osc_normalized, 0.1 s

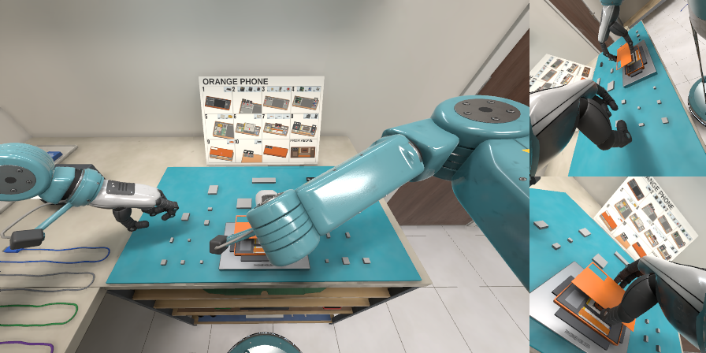R 384 -2 79, 2 1 -100, 100 2 2, 57, tips 15 10 124, 21 82 126, 4 82 125. L 381 246 95, 0 0 -100, -43 90 0, 14, tips 17 -27 106, 18 -67 108, 6 -43 74. Base. Head 0 46. Camera 167 0 466, 70 0 -72, 0 -100 0

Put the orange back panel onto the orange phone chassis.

[-0.026, 0.001, -0.051, 0.000, 0.000, 0.000, 0.12, 0.000, 0.000, 0.000, 0.000, 0.000, 0.000, 0.000, 0.000, 0.000, 0.000, 0.000, 0.000, 0.000, 0.000, 0.000, 0.71, 0.000, 0.000, 0.000, 0.000, 0.000, 0.000, 0.000, 0.000, 0.000, 0.000, 0.000, 0.000, 0.000, 0.000]
